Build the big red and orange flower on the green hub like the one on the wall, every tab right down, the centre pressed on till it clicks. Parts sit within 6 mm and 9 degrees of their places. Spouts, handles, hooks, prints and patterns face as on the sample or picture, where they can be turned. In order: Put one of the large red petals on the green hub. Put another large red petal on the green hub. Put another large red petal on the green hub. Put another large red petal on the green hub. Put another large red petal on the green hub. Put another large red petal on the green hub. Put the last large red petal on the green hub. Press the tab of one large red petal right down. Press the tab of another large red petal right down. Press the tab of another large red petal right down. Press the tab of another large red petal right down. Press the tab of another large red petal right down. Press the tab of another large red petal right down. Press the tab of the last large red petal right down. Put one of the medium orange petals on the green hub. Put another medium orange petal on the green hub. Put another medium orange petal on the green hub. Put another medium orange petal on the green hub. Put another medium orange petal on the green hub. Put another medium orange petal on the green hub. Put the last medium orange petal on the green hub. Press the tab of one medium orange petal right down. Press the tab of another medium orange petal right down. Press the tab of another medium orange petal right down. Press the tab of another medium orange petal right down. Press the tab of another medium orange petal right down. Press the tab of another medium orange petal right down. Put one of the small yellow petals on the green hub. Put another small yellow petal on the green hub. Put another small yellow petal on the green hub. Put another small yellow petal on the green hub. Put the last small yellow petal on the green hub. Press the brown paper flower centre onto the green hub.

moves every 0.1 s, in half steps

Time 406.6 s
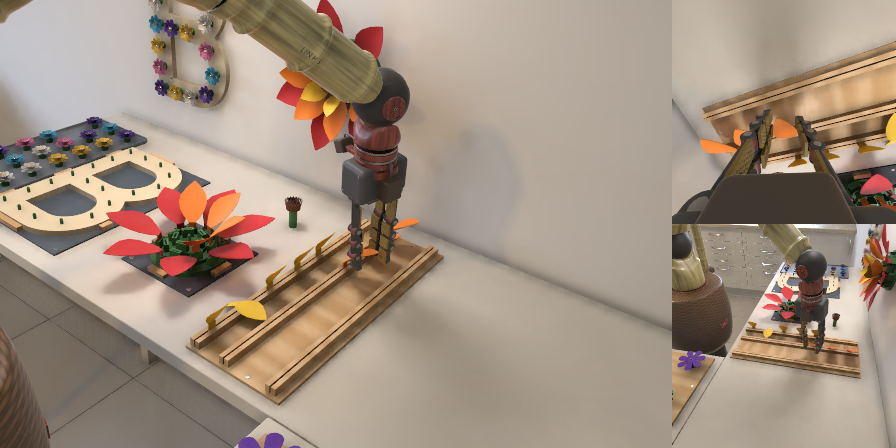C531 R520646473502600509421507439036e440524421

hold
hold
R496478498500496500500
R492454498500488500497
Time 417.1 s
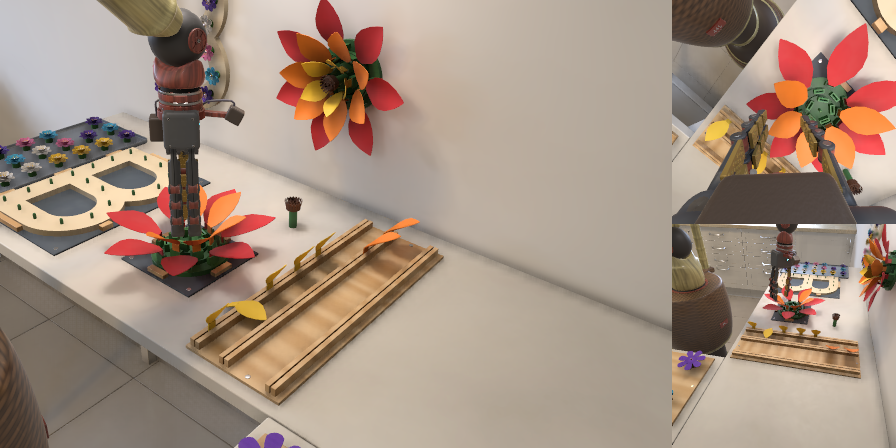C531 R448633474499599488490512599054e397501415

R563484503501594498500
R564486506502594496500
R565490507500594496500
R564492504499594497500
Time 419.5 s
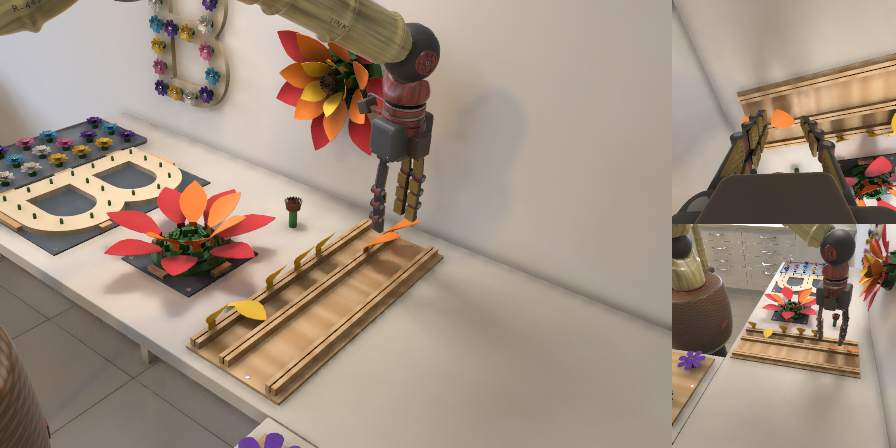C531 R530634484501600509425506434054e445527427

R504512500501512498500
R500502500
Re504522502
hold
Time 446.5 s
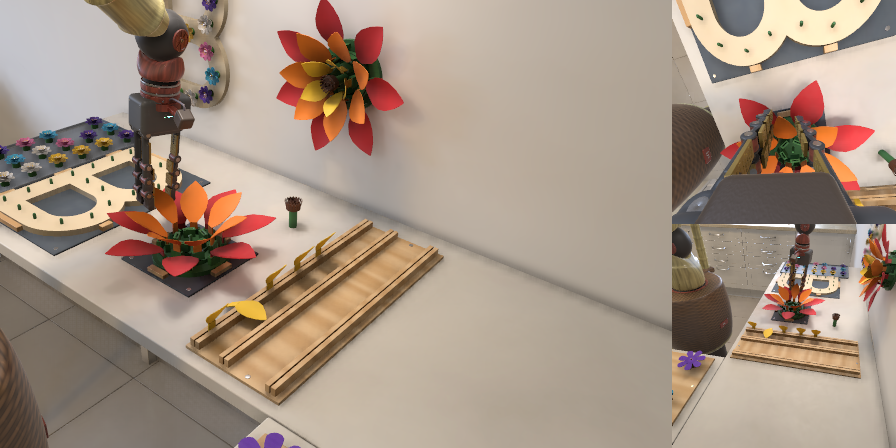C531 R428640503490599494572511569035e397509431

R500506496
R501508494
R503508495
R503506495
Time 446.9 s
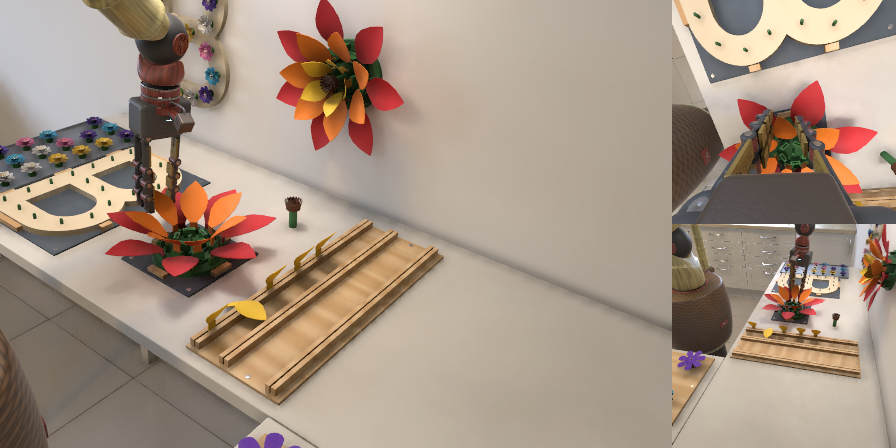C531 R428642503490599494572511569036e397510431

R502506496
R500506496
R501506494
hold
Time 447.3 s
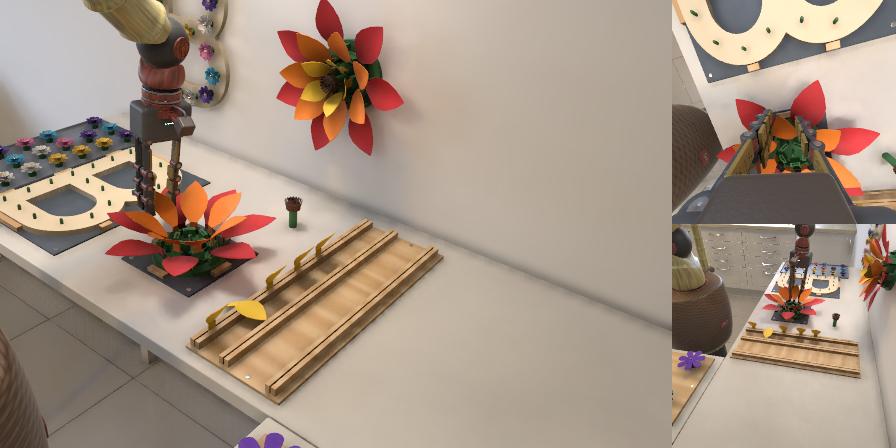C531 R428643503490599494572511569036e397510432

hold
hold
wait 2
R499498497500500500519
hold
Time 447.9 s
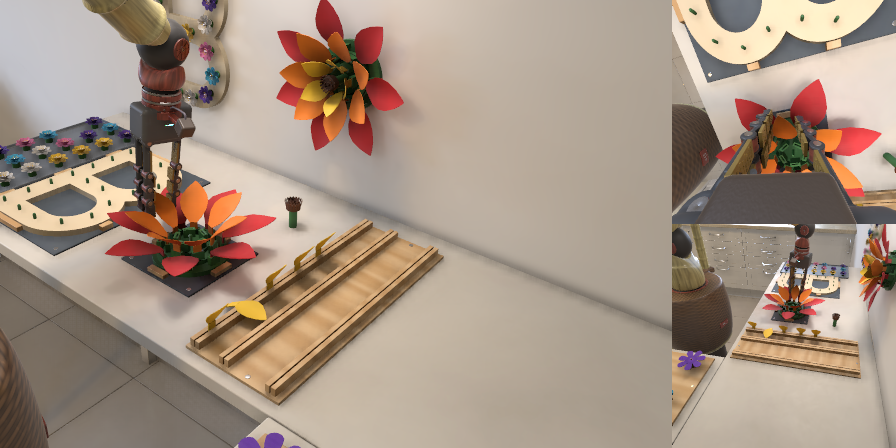C531 R428643503491599494572511569035e397510432

hold
hold
hold
R501496498
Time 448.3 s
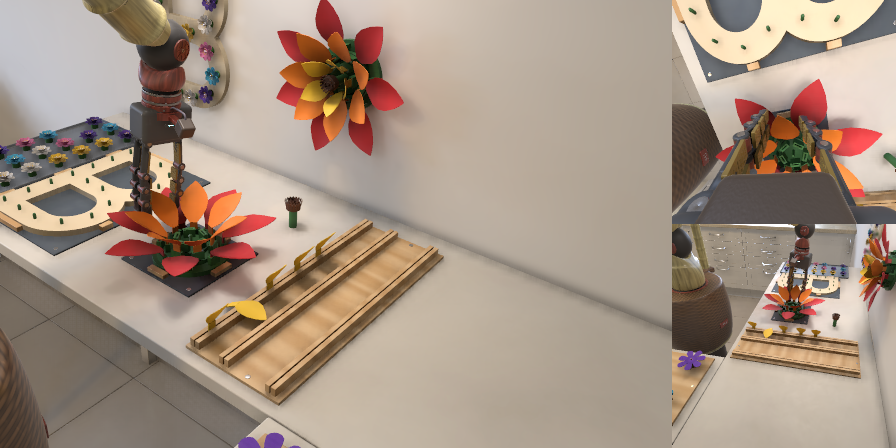C531 R428644503490599494572511569053e397510432

hold
hold
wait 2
R497480501
R496462503
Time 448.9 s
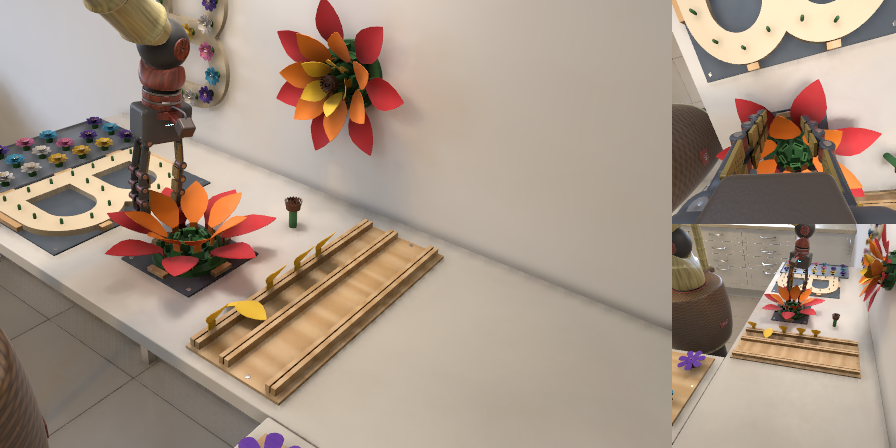C531 R428643503490599494572511569054e397510432

R496450503
R498454499
R499470497
R501488498
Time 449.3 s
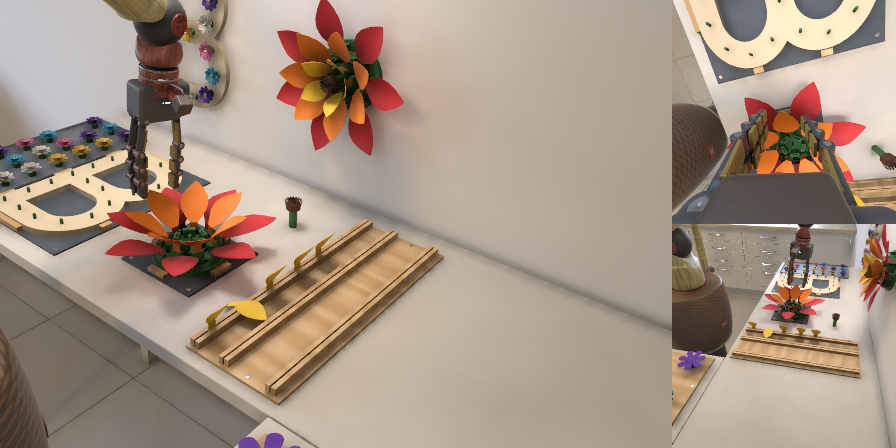C531 R427634504491599494572511569054e395507429

hold
hold
R501496494500518500460
R502494490498540499460
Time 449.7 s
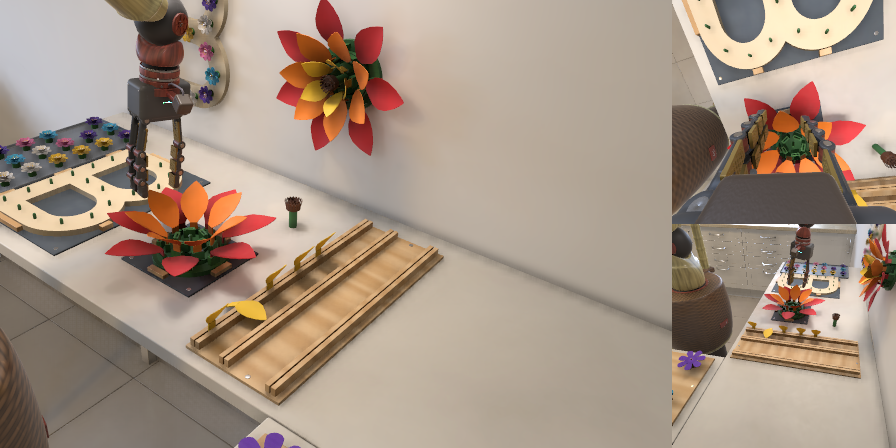C531 R428634504490599495576511565054e395506429

R505492485498562499460
R509490482499578497500
R509490480496588498460
R508490479496594500460
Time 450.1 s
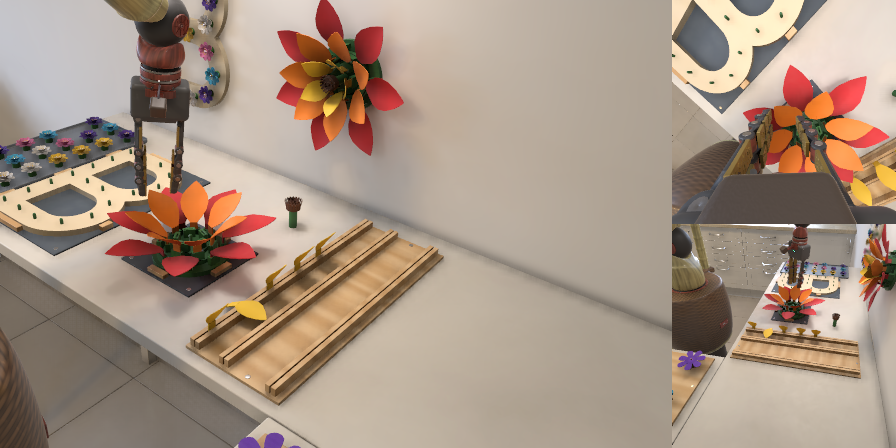C531 R429633500490599498598510515034e395504425

R509492482496596500466
R509494480496596500500
R509492480496596503500
R508492479496596503500
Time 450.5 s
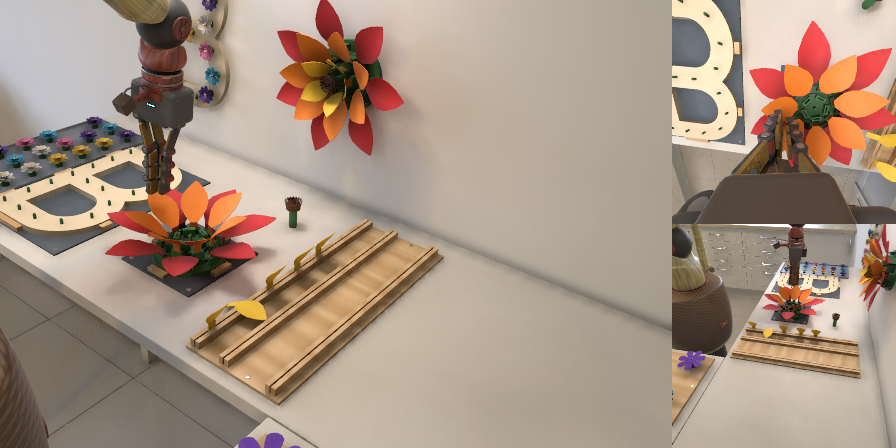C531 R431632497489599503583510445000e395502421

R508494479496594503500
R509496480498594504500
R509498480500596504500
R508500479500596504500
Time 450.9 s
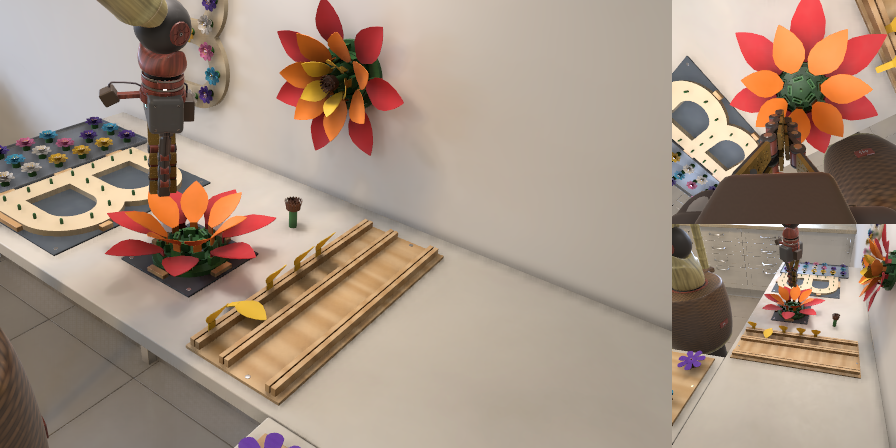C531 R433632493491599508525510404000e394500416

R509500480500596504500
R509500480500596504500
R509504480502596505500
R509506480502594505500
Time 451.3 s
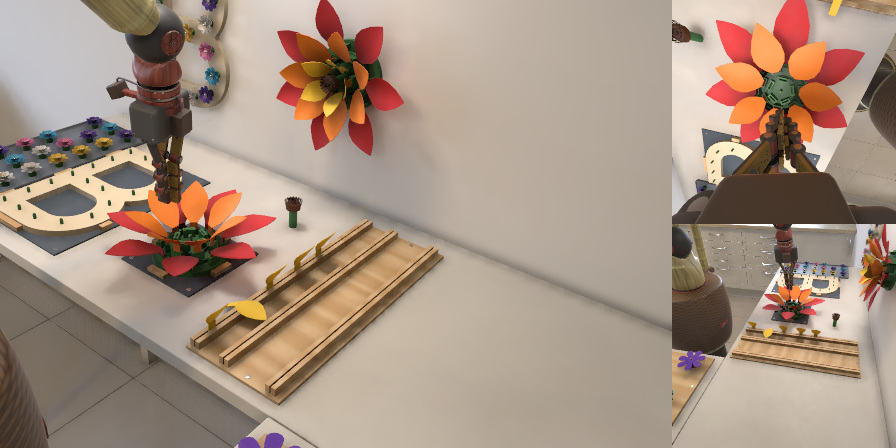C531 R435633489495599514455510411000e392498412

R509510480503594504500
R509510482503590504500
R506512483503580504500
R507514486504568502500
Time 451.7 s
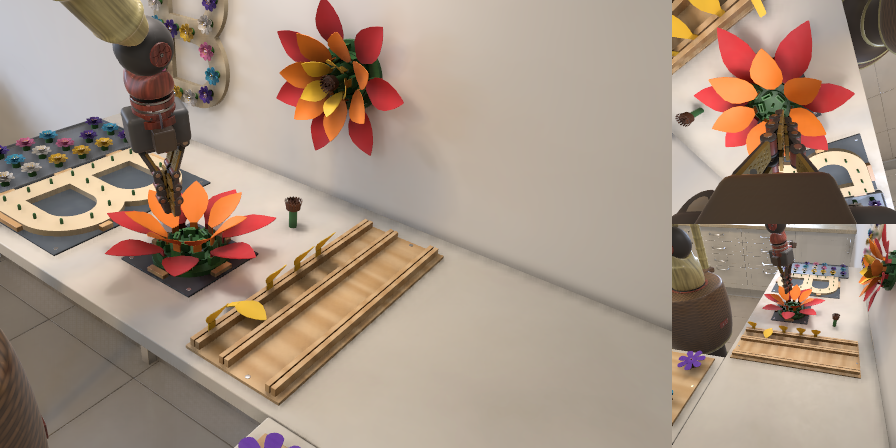C531 R437636486502599516409509459000e391497410

R505518489502548501500
R502518490502530501500
R501514494500516500500
R500504496501506498500
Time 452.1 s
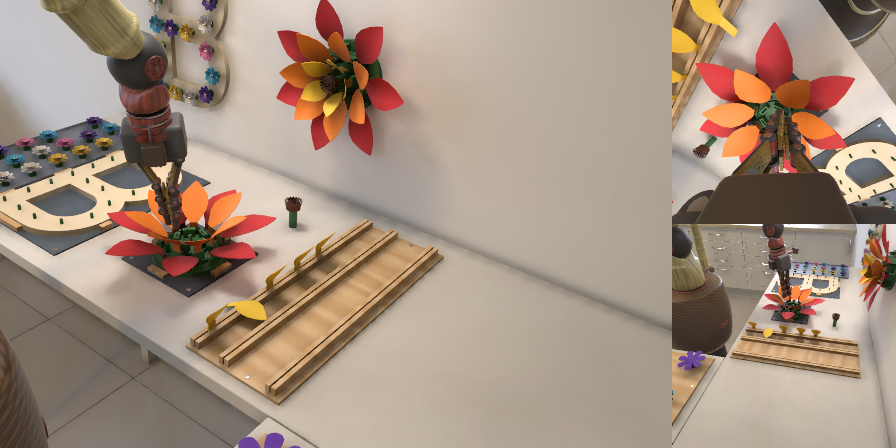C531 R438640484506599516402509484000e392498411

hold
hold
hold
hold
hold
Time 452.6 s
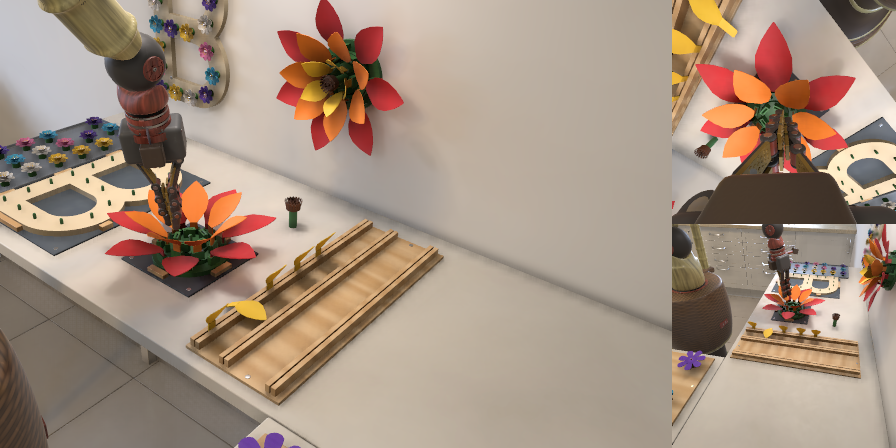C531 R438640484507598516402510484000e391498411

hold
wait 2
R500510496
R500524496
R500524496
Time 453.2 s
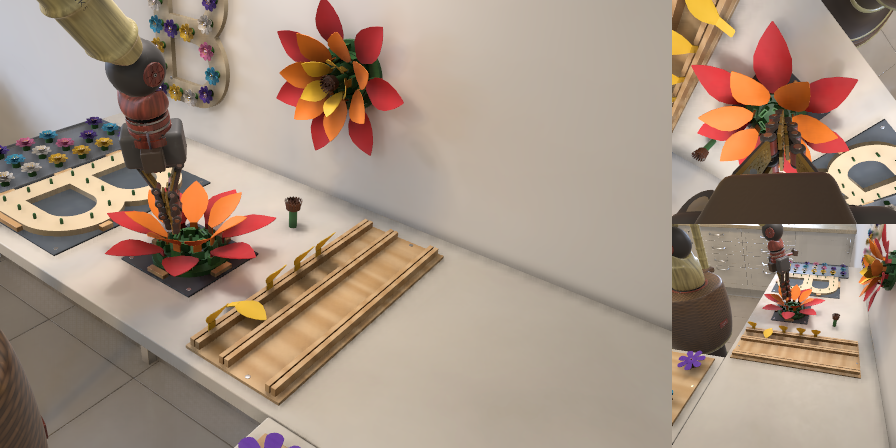C531 R438642484507598516402510484000e392499412

R501516498
R499510497
R499508497
R500506500
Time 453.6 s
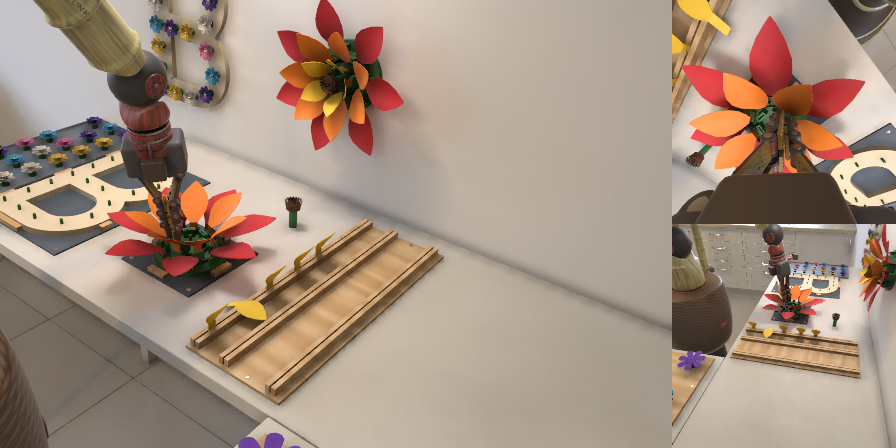C531 R438646484507598516402509484000e394501414

R502504501
R502504501
R501506498
R499508497
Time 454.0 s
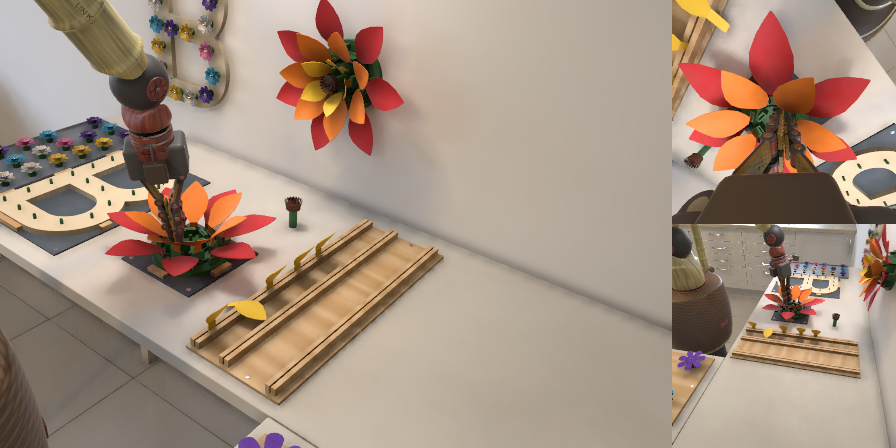C531 R438648485507598516402510484000e394501415

R498510495
R498508495
hold
hold
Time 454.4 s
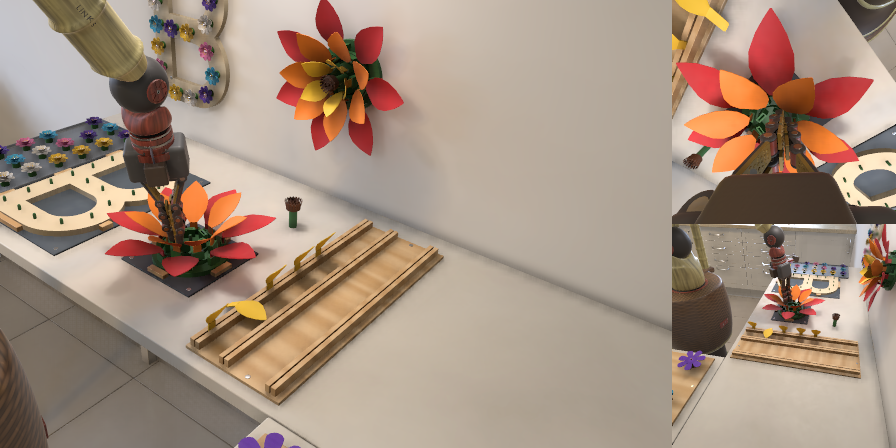C531 R438648485507598516402510484000e395502416

R498484495499496502500
R501464494499486502500
R512458493500460500500
R517470488500432500500
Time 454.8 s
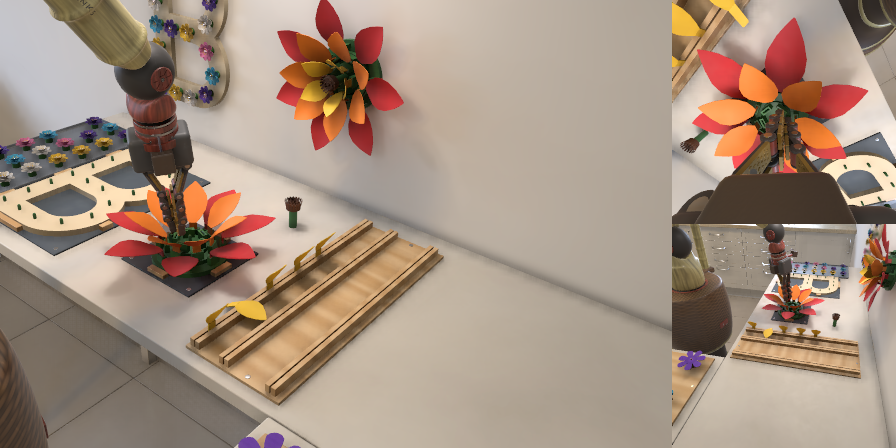C531 R439643484505599517405509470000e394500413

R519482487500418500500
R521488488500416500500
R519492487498426499500
R514492489498444499500
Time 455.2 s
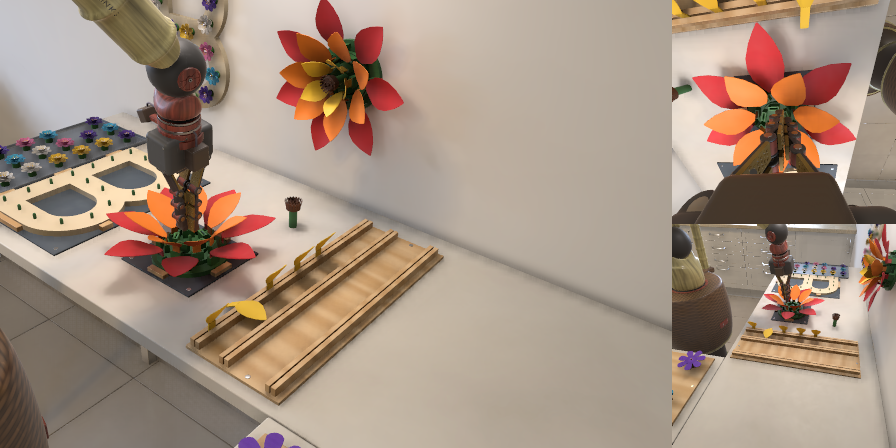C531 R444640482493599516442509419000e398501412

R506492492500466500500
R500496496500486500500
R501498498500496500500
R501498498
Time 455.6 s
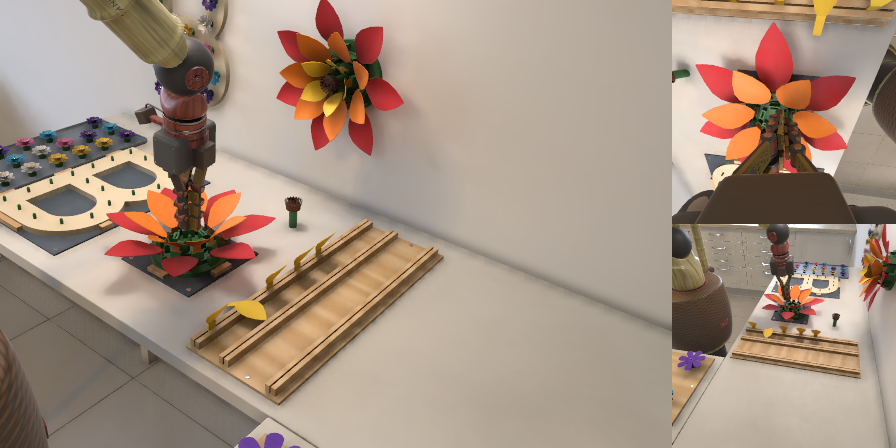C531 R444640482492599515451509413000e399501413

Re493516492
hold
hold
hold
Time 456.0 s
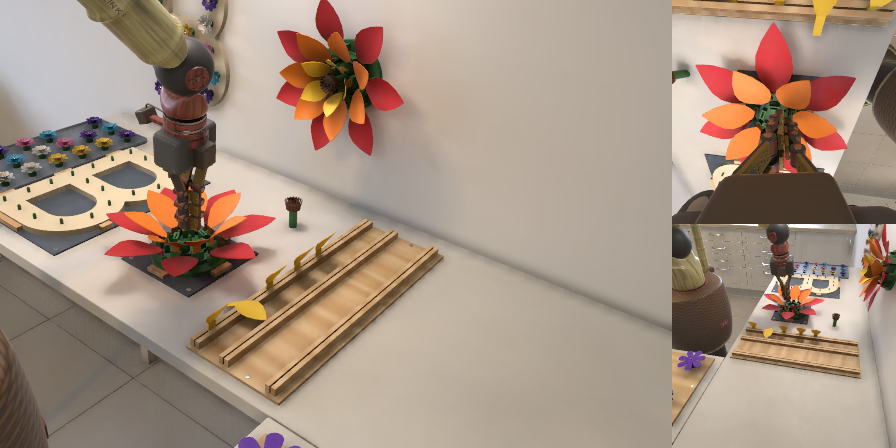C531 R444640482491599515451509413000e399502412

Re499508497
hold
hold
hold
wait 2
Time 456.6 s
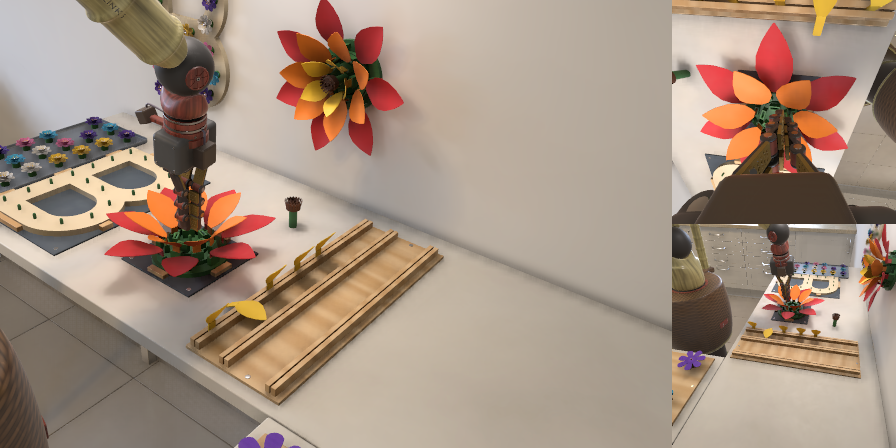C531 R444640482492599515451509413000e398503412

R498510495
R498522495
R498522495
R499514497
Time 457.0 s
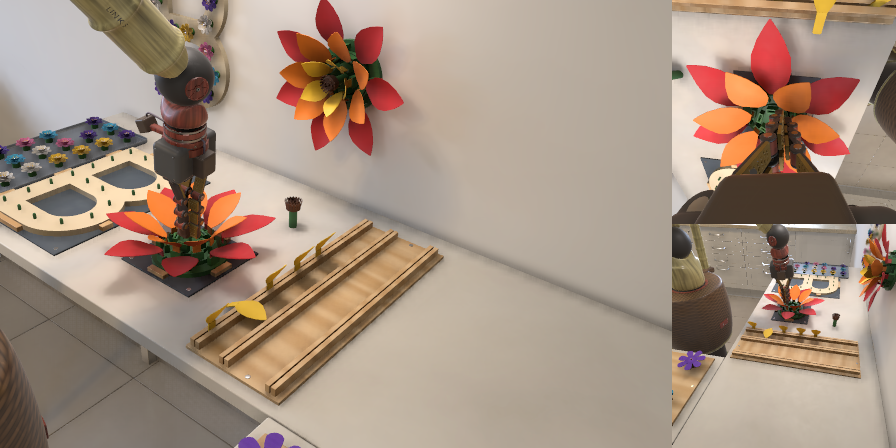C531 R444644481491599515451509413000e400504413

R499508497503498499500
R498508499
R498506499500500500500
R499504502
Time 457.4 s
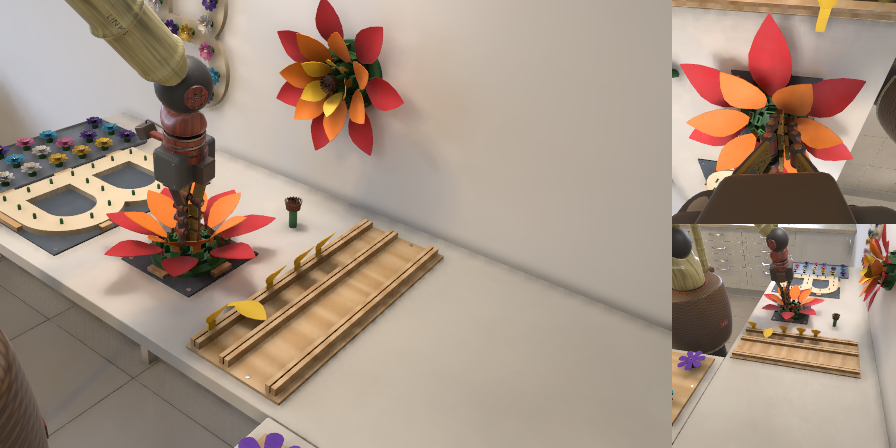C531 R444647482491598515452509413000e400505414

R500504500
R499506497
R497508496
R497510496
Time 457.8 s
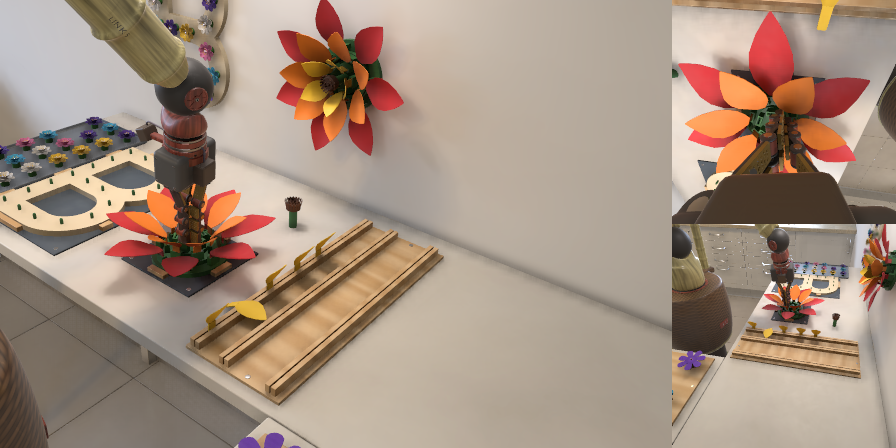C531 R444648482492598515452510413000e401506415

hold
hold
hold
hold
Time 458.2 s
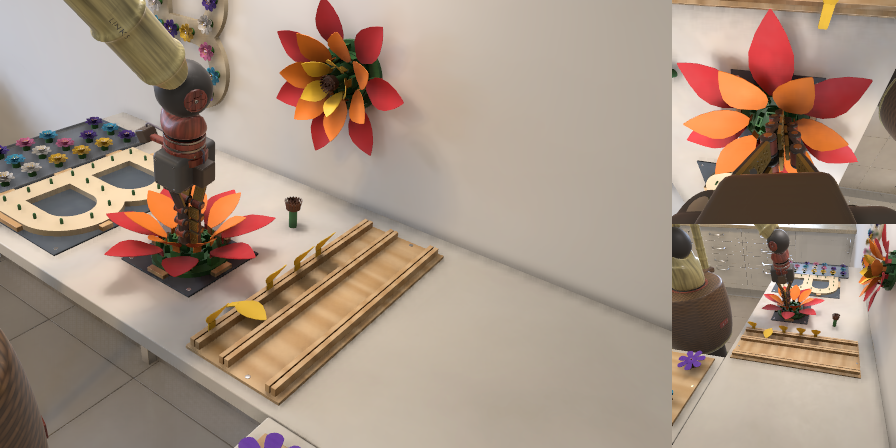C531 R444648483492598515452510413000e401506416

R500484496500496500500
R502464496500486500500
R511460501500456500500
R518470504500424500500
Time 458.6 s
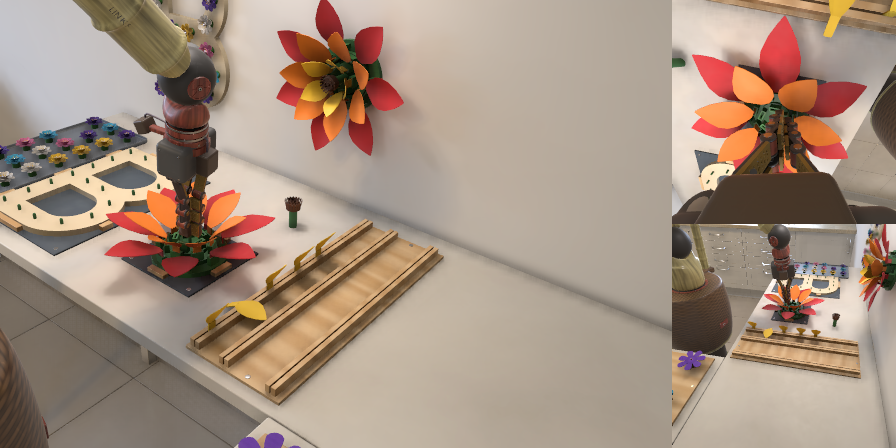C531 R445643482490598514466510406000e400504414

R524482509499410502500
R523488508497414501500
R517490506498432499500
R510490502501452498500
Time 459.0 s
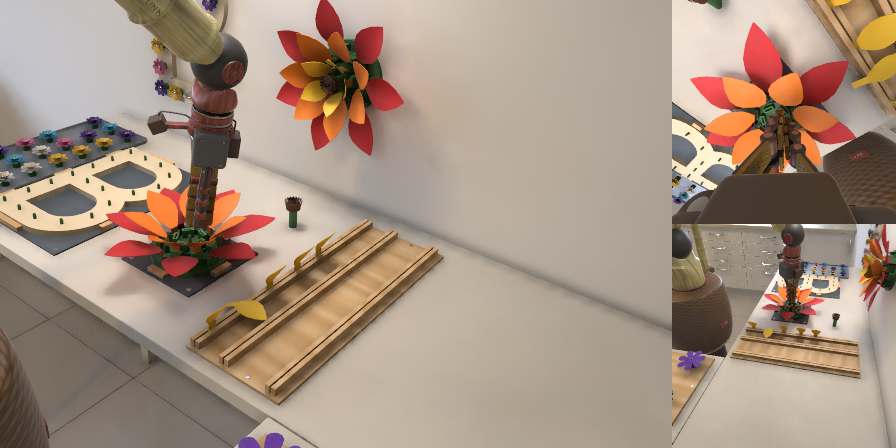C531 R450641485483598504526509404000e406507420

R505492498503474499500
R502496496500490500500
hold
R500498500500500500500
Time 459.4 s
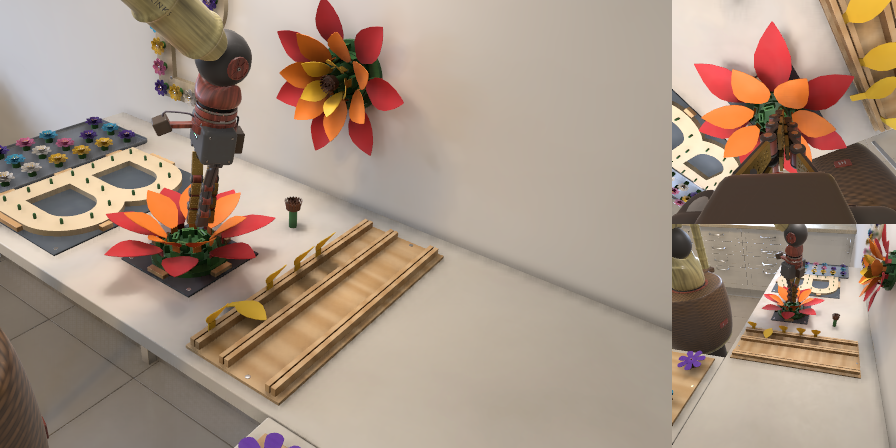C531 R450640485483598503538509408000e407508421

hold
R499496497
hold
hold
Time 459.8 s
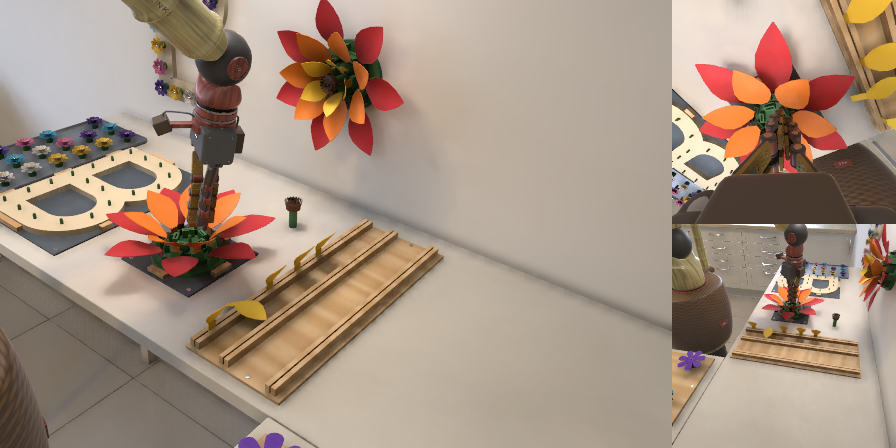C531 R450640485483598503538509408000e407508421

hold
hold
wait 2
R501508498
R502520496502498501500
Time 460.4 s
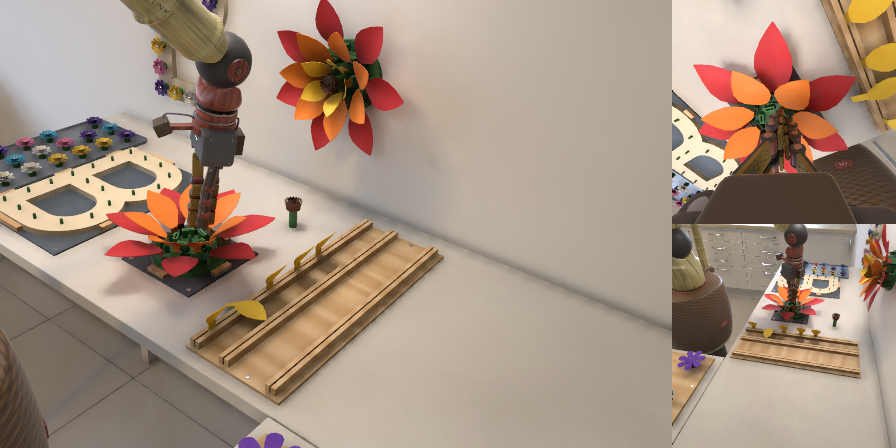C531 R450642485483598503538509408000e407508421

R502522496
R501514498
R496510498
R495508497
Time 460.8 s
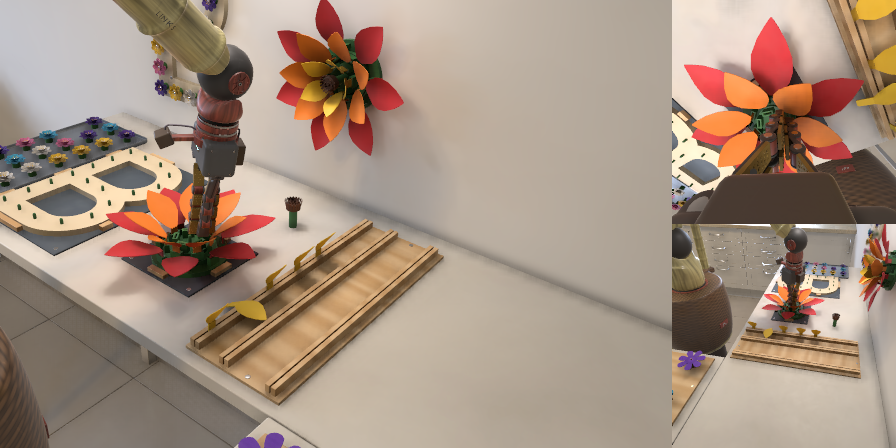C531 R450646485482598503539510408000e408510423

R497506496
R497504496
R496506498
R498506499
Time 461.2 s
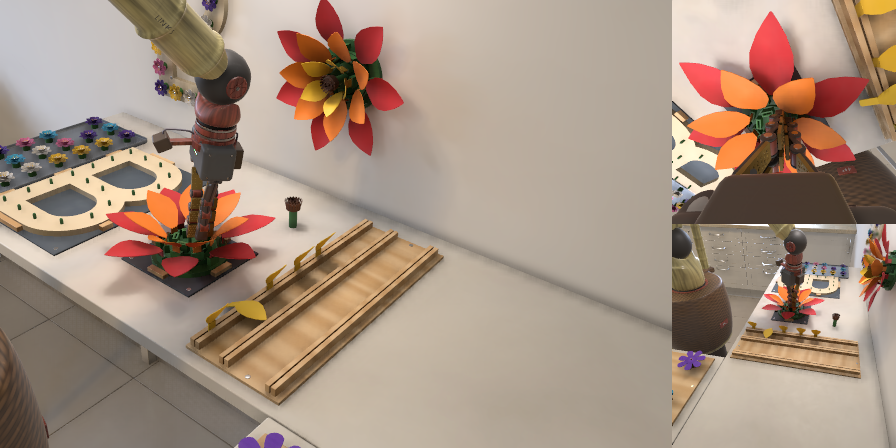C531 R449647485482598503539510408000e409510423

R499508497
R500510496
hold
hold
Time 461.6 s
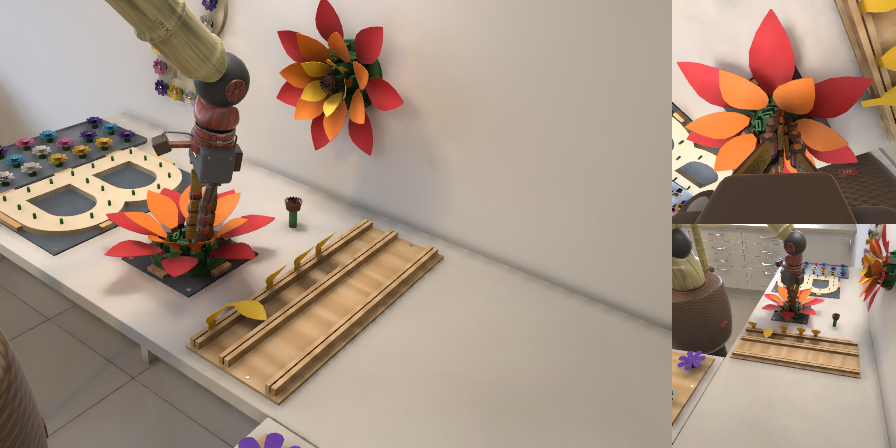C531 R449648485483598504539510408000e409511424

R502504496
hold
Re500512500
hold
hold
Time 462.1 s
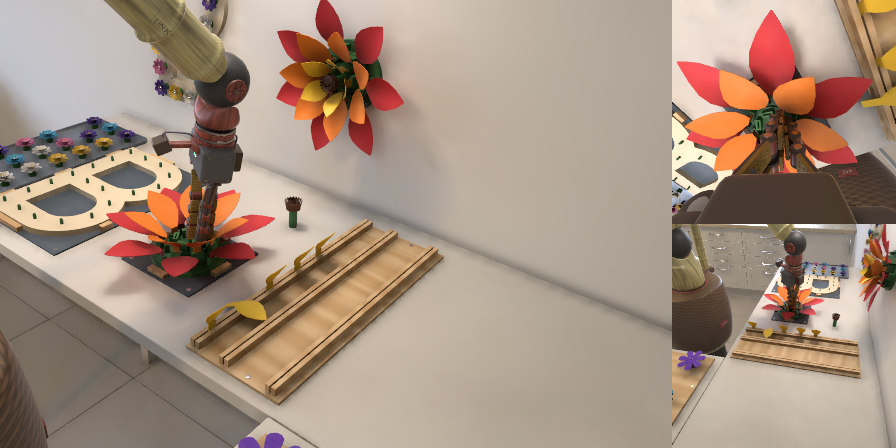C531 R449648486483598504539510408000e409512423

R502484496500496500500
R500464500500486500500
R502460510498454499500
R503468517498424499500
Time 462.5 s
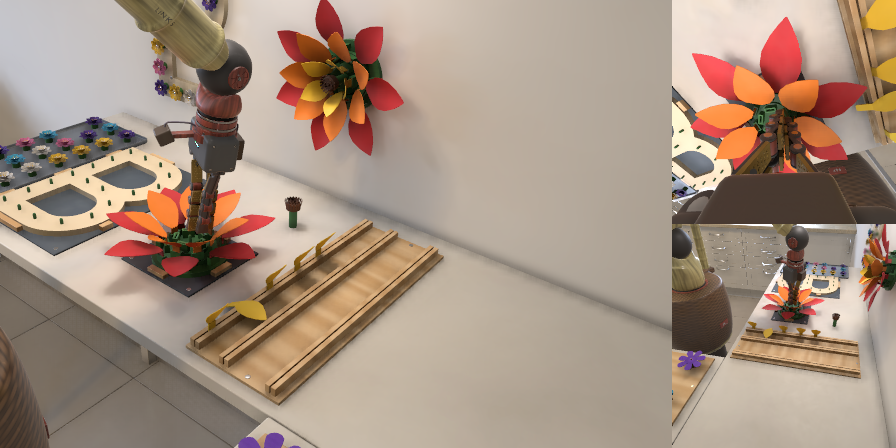C531 R450644486482598502547510412000e408510423

R505480522500412500500
R506488520500414500500
R504490515500432500500
R502490510501452498500
